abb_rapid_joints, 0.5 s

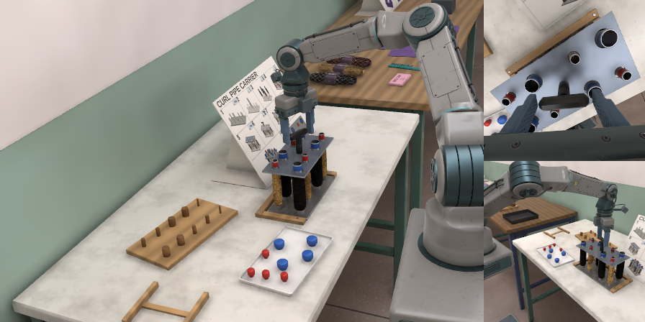R joints 78 59 66 84 -56 73 -153, 496 -387 196, 0 0 -100, -54 -84 0, 75. Torso joints 572. Base. Camera 62 1058 906, 35 -82 -46, -94 -34 -10
MoveAbsJ [78.5,59.5,66.4,84.5,-55.6,73.1,-152.8], vmax, fine, tool0;
g_MoveTo 75.0;
Set_torso [571.7];
Set_base [0.0,0.0,0.0];

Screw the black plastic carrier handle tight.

MoveAbsJ [78.5,59.5,66.4,84.4,-55.6,73.1,-153.1], vmax, fine, tool0;
g_MoveTo 59.0;
